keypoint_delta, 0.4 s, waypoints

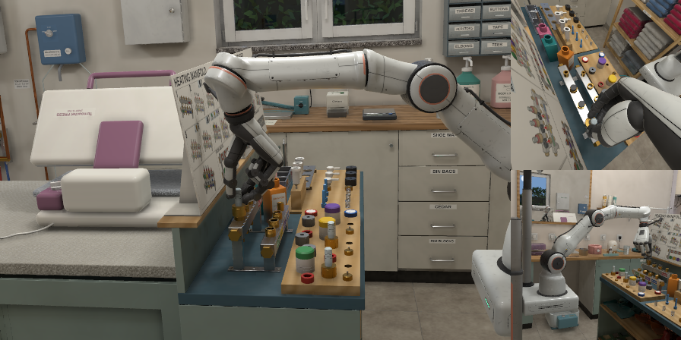R -59 396 1341, -40 92 5, 83 34 44, 12, tips 20 49 176, 34 81 177, 8 84 177, -14 60 80, -31 59 72. Base. Camera 1435, -1 25 97, 100 5 0

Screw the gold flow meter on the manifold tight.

R490498538540502416501499438t500501500i500501500m500500500r500500500l501500500 B500500500
